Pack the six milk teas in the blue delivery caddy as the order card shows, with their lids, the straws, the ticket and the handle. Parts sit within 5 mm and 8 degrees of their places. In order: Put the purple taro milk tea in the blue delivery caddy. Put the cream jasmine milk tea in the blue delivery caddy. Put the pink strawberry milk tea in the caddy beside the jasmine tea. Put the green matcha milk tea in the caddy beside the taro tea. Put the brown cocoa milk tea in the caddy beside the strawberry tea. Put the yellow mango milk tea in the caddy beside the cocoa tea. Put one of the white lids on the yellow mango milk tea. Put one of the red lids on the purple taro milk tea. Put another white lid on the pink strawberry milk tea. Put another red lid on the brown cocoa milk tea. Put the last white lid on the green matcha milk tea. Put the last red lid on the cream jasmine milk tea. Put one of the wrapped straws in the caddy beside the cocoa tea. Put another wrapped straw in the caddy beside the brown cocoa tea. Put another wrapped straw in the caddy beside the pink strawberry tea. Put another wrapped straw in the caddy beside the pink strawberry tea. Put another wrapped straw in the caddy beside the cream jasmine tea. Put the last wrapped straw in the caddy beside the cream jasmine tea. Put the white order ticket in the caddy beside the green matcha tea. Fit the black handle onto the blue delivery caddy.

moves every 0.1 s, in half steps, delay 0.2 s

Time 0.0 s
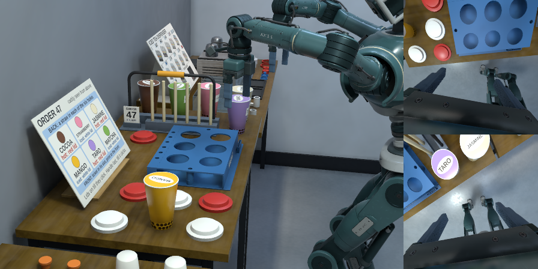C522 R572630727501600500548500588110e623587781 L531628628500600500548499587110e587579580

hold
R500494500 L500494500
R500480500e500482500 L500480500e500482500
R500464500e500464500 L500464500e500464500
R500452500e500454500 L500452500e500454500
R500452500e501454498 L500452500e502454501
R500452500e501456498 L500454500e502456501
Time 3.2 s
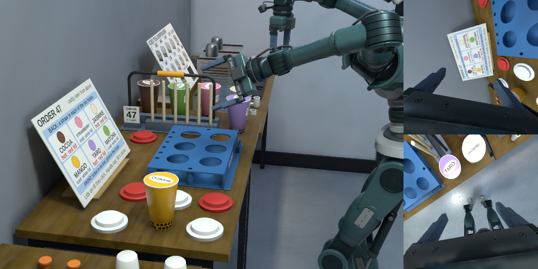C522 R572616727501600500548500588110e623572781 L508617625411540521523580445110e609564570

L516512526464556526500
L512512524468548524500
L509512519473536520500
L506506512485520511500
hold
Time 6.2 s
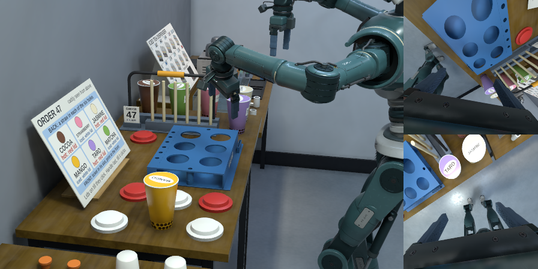C522 R572616727501600500548500588110e623572781 L520637647505591542448467579110e578598578

L497500493471530509500
L498500496482518504500
hold
hold
hold
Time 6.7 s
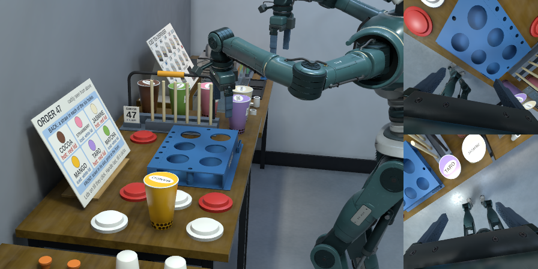C522 R572616727501600500548500588110e623572781 L520638645504598517474484595110e571599584

B503502503
B510507511
L498502499 B520514522
L497504498500500500500 B530522533
B539529542
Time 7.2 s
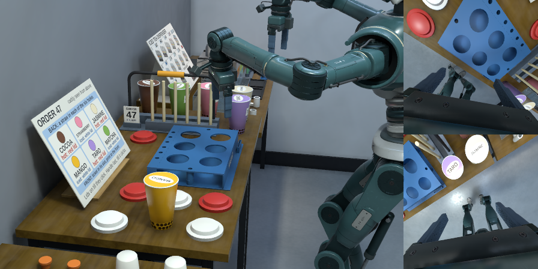C522 R569616725500600499546500589110e620572780 L518637642503598517471484594110e570599583

B544533548
B547536551
B547536551
B545534549
B539529544
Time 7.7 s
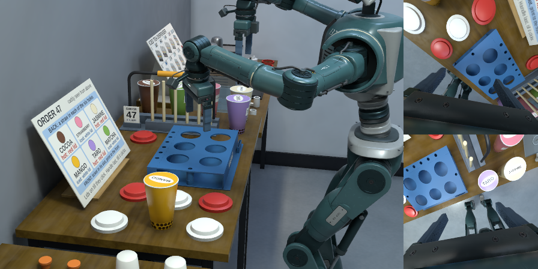C522 R535616702501600500531500595110e580572767 L499638613500598518456484588110e562599565

B532524537
B524517527
B514510515
hold
hold
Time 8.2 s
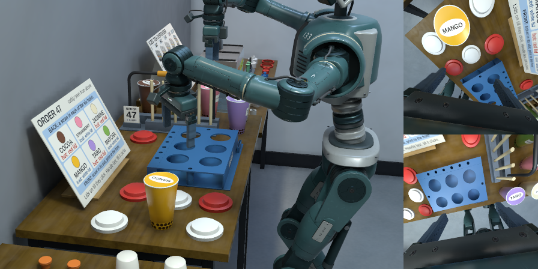C522 R511616680501600500517500598110e544572749 L488638587498598518444484581110e556599546

hold
hold
hold
hold
hold
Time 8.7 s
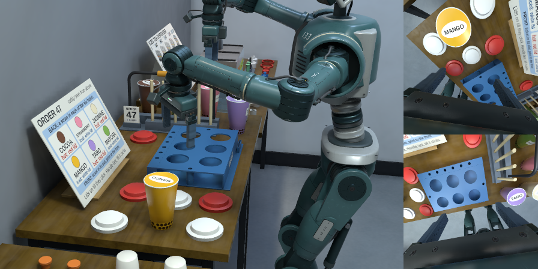C522 R511616680501600500517500599110e542572748 L488638587498598518444484581110e556599545

hold
hold
R507510517500508500489 L501502498496504499489
R518524537500516500500 L500506497490508500500
R530538561500526500500 L500512497486514499500
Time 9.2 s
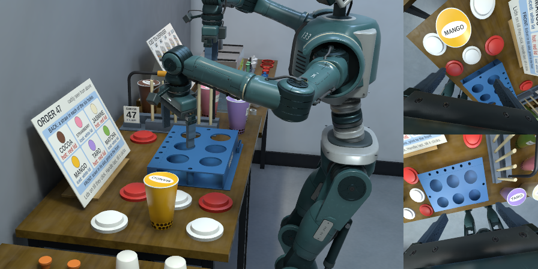C522 R511616680501600500518500598110e542572748 L488638587498598517444485582110e556599545

R537548578500534500500 L501522496481518499500
R540554585500538500500 L502546494481518499500
R541554586500538500500 L501564496483514500500
R543554585500538500500e554522583 L501560496490508500500
R541554586502538501500e560522580 L501546498
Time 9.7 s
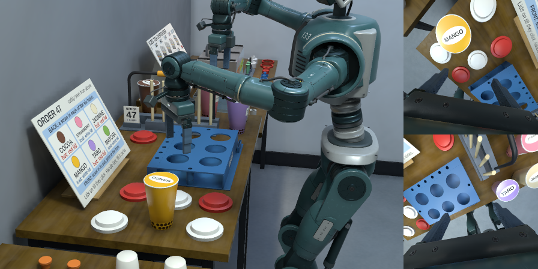C522 R520628699500600500544500590099e549577766 L488645586500600503456497590099e553600546

R542554589502538501500e565526574 L500524500
R541554586500538500500e568530566
R541556584500538500500e573532562 L500500500
R537556578500534500500e575534556
R525554555501522498500e552528537
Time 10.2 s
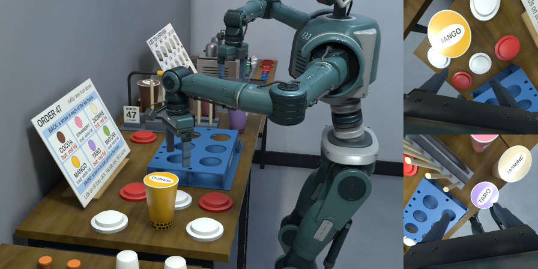C522 R532642722499600500573501568099e565584787 L488654585500600500458500591099e553602547

R511546525501510498500
R503528507
hold
R500500500500500500500
hold
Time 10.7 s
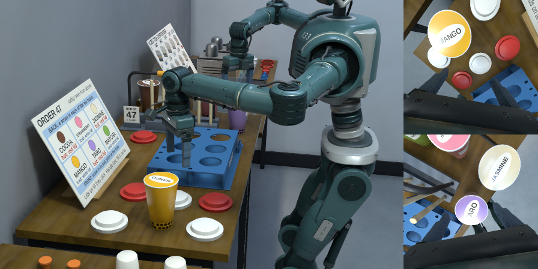C522 R537654732500600500582500557099e576591795 L488654585500600500458500591099e553602546

R500500500
hold
R501502498
R504510491
R509522484
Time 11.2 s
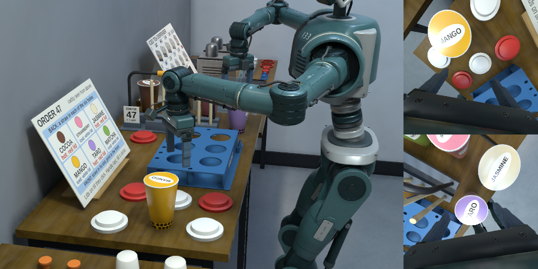C522 R537653732500600500582500557099e576591795 L488654585500600500458500591099e553602546

R508536486
R503544492500502500497
R501542496
R498534499
R500520500
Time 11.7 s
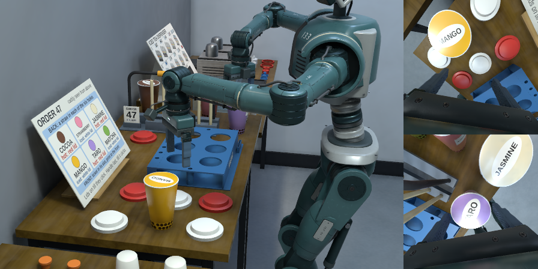C522 R538662729500600500583500556096e574594794 L488654585500600500458500591099e553602546

hold
R500500500
R499498502500500503497
hold
R500500500500500500497
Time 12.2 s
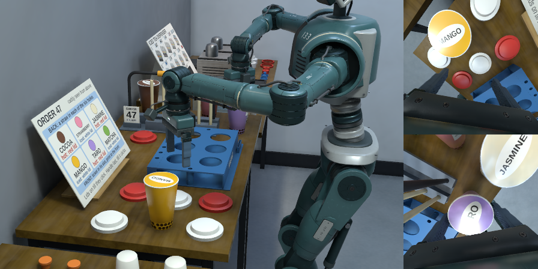C522 R538665729500600500583500556096e573596794 L488654585500600500458500591099e553602547

hold
R500500500500500500497
R500500500
R500500500500500500497
hold
